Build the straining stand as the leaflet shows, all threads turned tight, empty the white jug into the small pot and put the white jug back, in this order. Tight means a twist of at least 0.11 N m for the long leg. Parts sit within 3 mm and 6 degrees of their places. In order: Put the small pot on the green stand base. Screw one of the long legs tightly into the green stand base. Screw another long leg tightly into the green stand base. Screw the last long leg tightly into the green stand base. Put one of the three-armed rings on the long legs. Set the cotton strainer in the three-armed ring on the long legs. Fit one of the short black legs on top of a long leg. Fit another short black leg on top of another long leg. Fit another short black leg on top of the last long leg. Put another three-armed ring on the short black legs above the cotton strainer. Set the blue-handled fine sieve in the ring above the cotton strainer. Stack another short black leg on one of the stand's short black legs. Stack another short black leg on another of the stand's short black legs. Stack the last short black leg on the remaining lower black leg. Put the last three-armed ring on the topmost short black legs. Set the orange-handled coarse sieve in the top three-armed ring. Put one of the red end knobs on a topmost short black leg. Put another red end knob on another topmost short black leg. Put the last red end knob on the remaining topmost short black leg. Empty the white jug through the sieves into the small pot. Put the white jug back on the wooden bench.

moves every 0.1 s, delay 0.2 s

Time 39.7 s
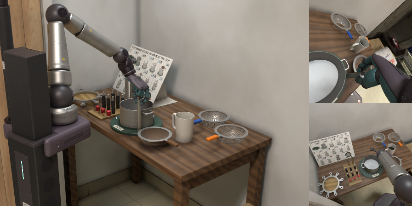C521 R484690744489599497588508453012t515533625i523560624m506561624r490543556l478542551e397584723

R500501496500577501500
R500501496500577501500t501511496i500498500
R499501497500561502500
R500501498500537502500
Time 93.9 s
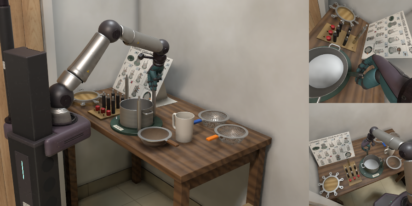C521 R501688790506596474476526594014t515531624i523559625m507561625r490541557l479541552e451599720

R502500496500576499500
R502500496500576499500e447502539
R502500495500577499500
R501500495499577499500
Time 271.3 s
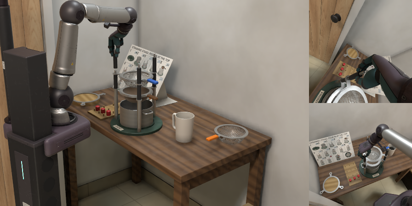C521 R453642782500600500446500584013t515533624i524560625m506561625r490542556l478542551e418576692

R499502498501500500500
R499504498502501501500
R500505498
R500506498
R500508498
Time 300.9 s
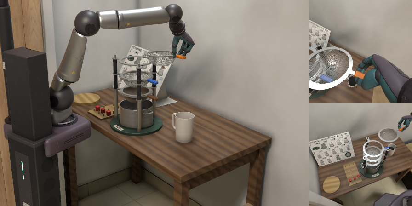C521 R524626729476596517578508562016t515530624i524562625m506562625r490542556l478541551e436582670

R447513537
R456519532
R466522526i498487495m500488495r500501499l500501500
R477520518
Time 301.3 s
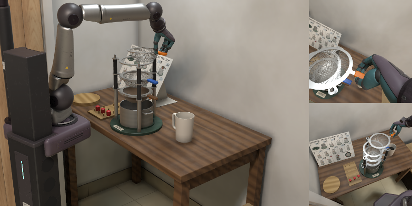C521 R504628743476595517578509562016t515530624i524562625m506562625r490542556l478541551e419576676

R485517511
R492511506
R496506502
hold
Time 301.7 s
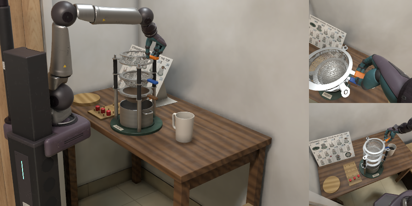C521 R497635749476595517578509562016t515530624i523561625m507562625r490543556l478542551e412575679

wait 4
R500500499
R501500498
hold
hold
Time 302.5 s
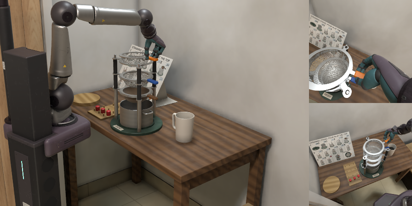C521 R496636750476595517578509562016t515530624i523561625m507562625r490543556l478542551e412575679

hold
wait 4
R499501500502500500500
R500503500504501500500
R500505499506501500500
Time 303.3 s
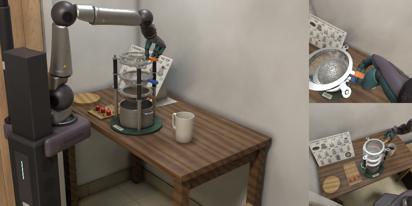C521 R497636749475595517578509562016t515530624i523561625m507562625r490543556l478542551e412575679

R500506499506501500500
R500509499
R500512500
R500513500501500500500
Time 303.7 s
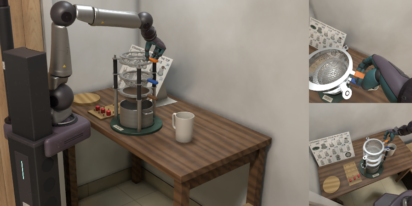C521 R497638750476594522578505562016t515530624i523561625m507562625r490543556l478542551e412575679

R500512500
R499508499499500499500
R499505499498500497500
hold
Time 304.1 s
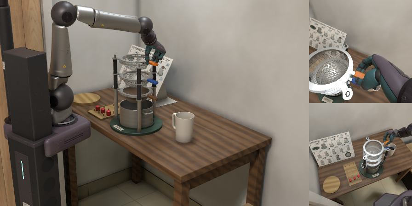C521 R497642750476594524578504562016t515530624i523561625m507562625r490543556l478542551e412575679

R499501500
R500500500499500500500
hold
hold
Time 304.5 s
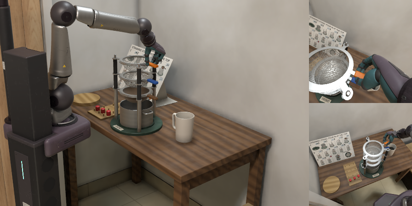C521 R497643750478595522578503562016t514530624i523561625m507562625r490543556l478542551e412575679

hold
Rt503520493i499490496m499490496
Rt501507498i500497499m500497499
R499499499t500499500i500501500m500501500
Rt500497500i499503500m500503500
Rt500496500i499505500m500505500
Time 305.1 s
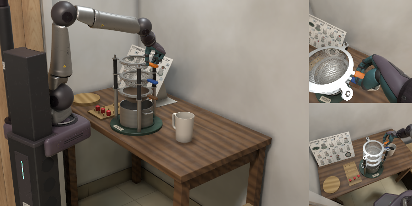C521 R497643750478595522578504562018t515529624i524562625m507562626r490543556l478542551e412575679

Rt500493500i500509500m500509500r500498504l501498503
Rt500495500i500506500m500507500r500499504l501497504
Rm500503500r500498507l500499504
Rl500500503
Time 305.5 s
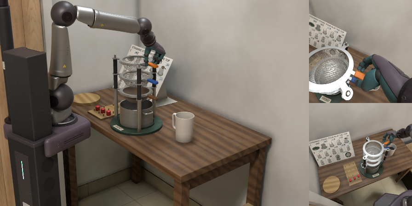C521 R497643750478595522578504562032t514523624i523570625m507570626r490542558l478541553e412575679

Rr500500503
Rr500500502l501500502
Rr500500502
Rl500500502
Rr500500501
Rr500500501
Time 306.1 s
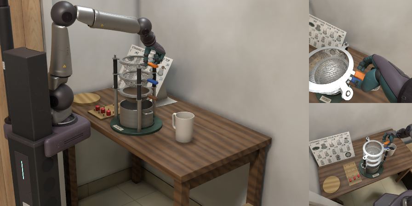C521 R497643750478595522578504562034t514522624i523571625m507571626r490540565l479540558e412575679

Rl501500501
hold
R500497499l501499501
R499493500500500499500
R497485505500498498500
R493476514500495497500
R486471527500491496500
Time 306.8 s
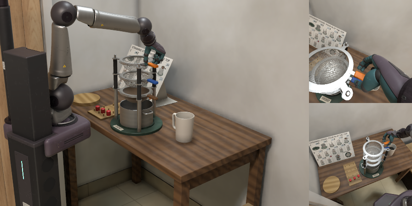C521 R497643750478595522578504562034t514522624i523571625m507571626r490540566l479539560e412575679

R478470541500487494500e502500500
R469476552500484492500e505500500
R462485559500482491500
R455494561501481491500
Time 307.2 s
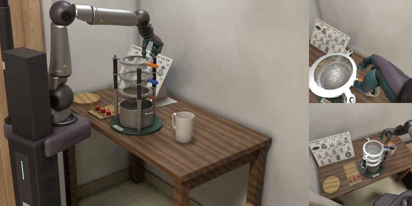C521 R493634758481596520573501569034t514522624i523571625m507571626r490540566l479539560e411575680

R449502559501481491500
R446510555501480491500
R444518551501480491500
R443525546501480492500
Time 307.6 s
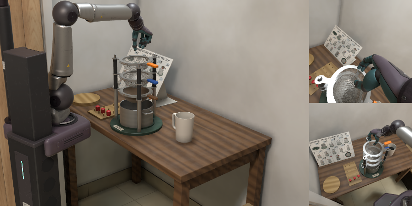C521 R480631778487598516556494583034t514522624i523571625m507571626r490540566l479539560e414575681

R442532541501480492500
R443539536501479493500
R445545532501479493500
R448551527500480494500
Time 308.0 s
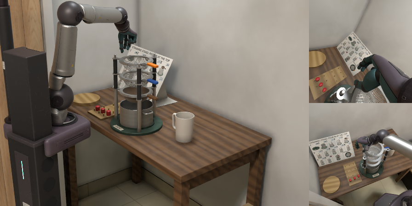C521 R461639795493599514534489593034t514522624i523571625m507571626r490540566l479539560e418575683

R451556522500482494500
R456561518499486495500
R460565515498490497500
R465568512497494498500
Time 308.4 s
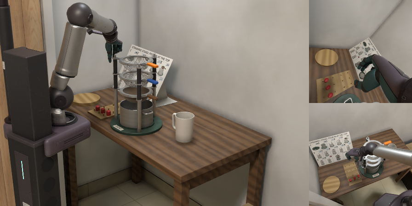C521 R443656805498599512511488599034t514522624i523571625m507571626r490540566l479539560e427578690

R470571509497497499500
R475573506496499500500
R480575504496500500500
R486574502495500500500
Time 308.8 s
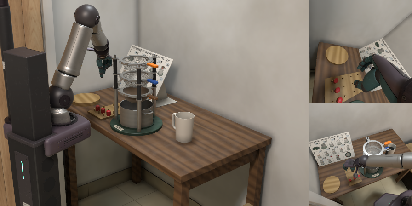C521 R431679810500600509501491600034t514522624i523571625m507571626r490540566l479539560e431582704

R490570501495500499500
R494559500496500499500
R497543500497500499500
R499527499
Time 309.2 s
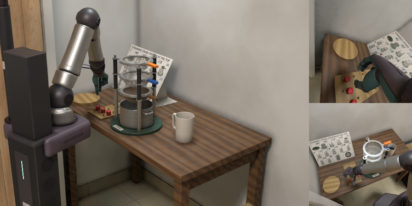C521 R426704812499600503501497600034t514522624i523571625m507571626r490540566l479539560e429588722

hold
hold
hold
hold
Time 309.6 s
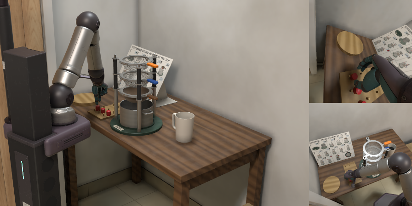C521 R425716812500600500501500600034t514522624i523571625m507571626r490540566l479539560e428593731

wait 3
R501503499t501503500m500498499
R501507499t501510498i500496499m500494498r500500498l500500498
R501514499t501504500i500499500m500498500r500500499l500500499
R501519499t501510498i500495499m500495499r500500498l500501498
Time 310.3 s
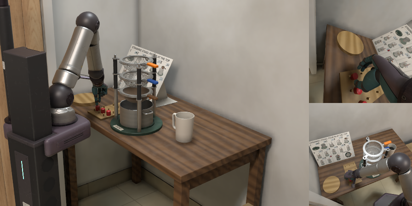C521 R425717812500600500501500600032t515523624i523571625m507570625r490540566l479539560e428594731

R500519498t500500501i500500501m500500501r500500501l500500501
R500514498t499495501i500501501m500502501
R500508498t499493502
R500503499t500496501
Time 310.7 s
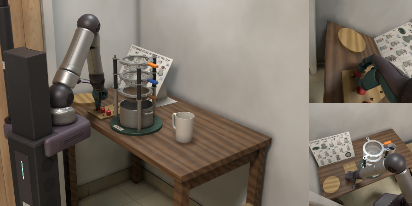C521 R425723812500600500501500600022t516530623i523568625m507566625r490540565l479539559e428597735

hold
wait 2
Rt500507500i500494500m500494500
hold
Ri500494500m500494500
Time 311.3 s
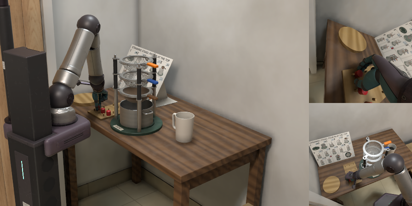C521 R425724812500600500501500600030t515524625i523569626m507569626r490540566l479539559e428598737

Rt500505499i500497499m500498499
R500497499t501509497i500496498m500497498r500500497l501501498
R500494499t501507498i500498499m500498499
R500486499t501508498i500496499m500496499r500500497l501500497
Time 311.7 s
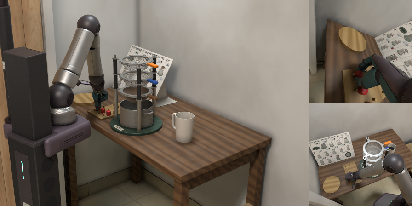C521 R425724812500600500501500600018t515530625i523563626m507563626r490540566l479539559e428598737

R501474499499500500500i499495499r500500497l500500498
R501458499497500500500t500508498i499494499r500500497l500500498
R502443499495500500500r500500497l500500498
R503432498494501500500t501509498r500500497l500501498
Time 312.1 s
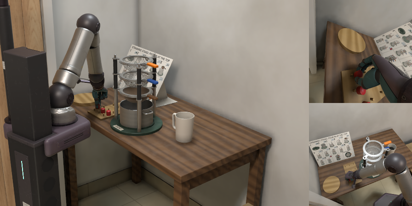C521 R425720812500600500501500600017t515531624i524564625m507563625r490540562l479540556e428596734

R504426497493501500500
R505423496493504501500t501507498i499496499r500501498l500501498e496478459
R507422494493508501500t501506498m499497499e489480463
R509422492493517501500t501505499i499497499m499498499r500502500l501500500e478481466
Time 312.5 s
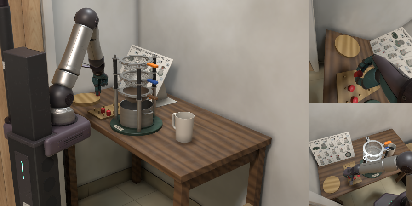C521 R426700811500600494502506600017t515531625i524563626m507563625r490540559l478541554e427587721

R511423490494527501500i500497499r500501501
R514423488495537501500t501507499i500496499l500500501
R519424485496544502500t501508498m500498499
R523426481497549502500t501507498
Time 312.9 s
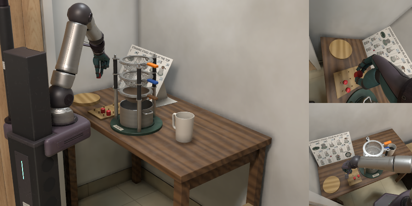C521 R428674809497599486518514597017t515531625i523563626m506562625r490542558l479541553e421580709

R528429477498551501500t501506499
R533434471499552500500t500505499i499496499
R538439466500552499500m500498500r500500501l501500501
R542447460500552499500t500504499i499497499m500499500
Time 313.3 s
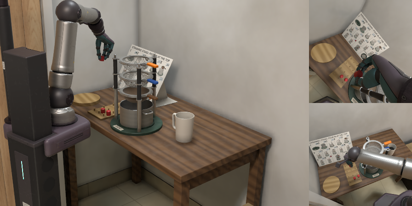C521 R435649803487598487565519574017t515531625i524564626m506563625r490542559l478541553e412577702

R546455455500552498500r500500502l500499501
R549466450500552497500t501503499r500499502l500499501
R551476445499552496500i500498499l500499502
R552486442499552495500r500499502
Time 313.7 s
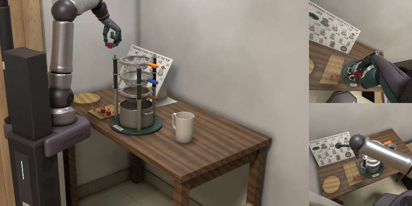C521 R448630792483598496595518524017t515531625i524563626m506563625r490542560l479541554e409576698

R551496440498552494500t501506498i500497499r500500501
R549504438496552494500t501509498i499495499m500497499r499501499l500501499
R546511436495551494500t501509498i499494499m500496499r500500497l501501498
R541517438494546494500r500500497l501501498
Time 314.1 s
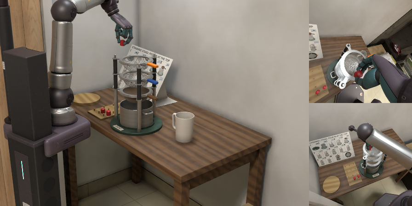C521 R464624773488599505593513465017t515531624i524564625m506563625r490540562l479540556e409575696

R535522441494539494500r500501497l500501498
R526523452495528495500t500507498i499495499m500498499l500500498
R517520465496517497500t500506499i499496499
R509514478497508498500t500505499i499497499m500499499
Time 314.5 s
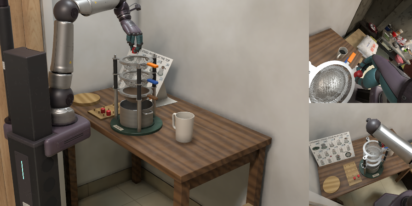C521 R479629753497600504562505422016t515531624i524563626m506562625r490541559l479541554e411576698

Rt500504499r500500501l500500501
Rt500503499m500499500r500499503l500499502
Ri500498499l500499503
Rt501505499i500497499
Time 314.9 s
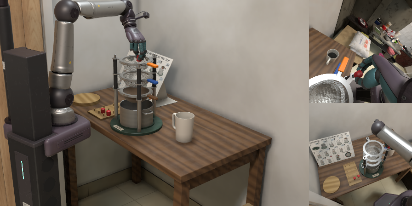C521 R483634744500600500549500413017t515531625i523563626m506563625r490542558l479541553e412576697

Rt501506498m500498499
Rt501508498i499496499m500497499r500500499l501501499
R499502499i499495499r500501498l501501498
R499505499500501499500t501509498m500497499
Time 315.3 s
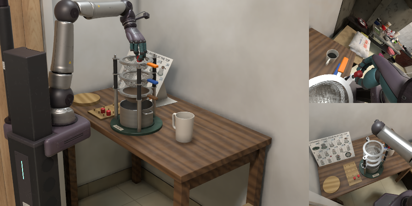C521 R483634743500600500549500413017t515531624i524563625m506563626r490541561l478540556e412576698

R499506499i499494499r500501497l500501498
R499507498
R499508498t501507498i499495498l500501498
R499510498t500506499m500498499l500500499
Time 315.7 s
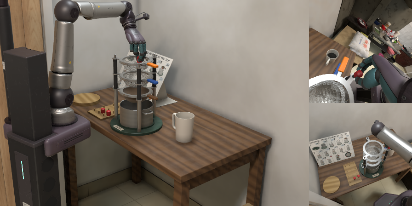C521 R483636743501600500549499413016t515532624i524564626m506562625r490542559l479541553e412576698

R500511499t500505499i500496499r500500501l500499501
R500511499
R500508499t501507498
R500505499t501506499r500500501
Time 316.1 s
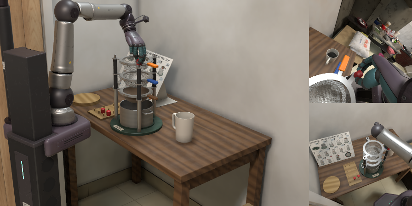C521 R483639743501600500549499413017t515531625i523563625m506562625r490542557l478541552e412576698

Rt501505499i499497499m500499500l501500501
R500501498t501504499r500499502l501500502
Rt501503499i499498499
Rr500499502l500499502
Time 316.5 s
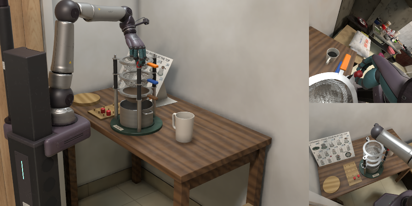C521 R483641743501600500549499413017t515531625i524563626m506562625r490542559l478541553e412576698

Rt501504499
Rt501508498i500496499m500498499
Rt500504499i500498499m500499499
Rt500499500i499500500m500500501r500500499l500501499
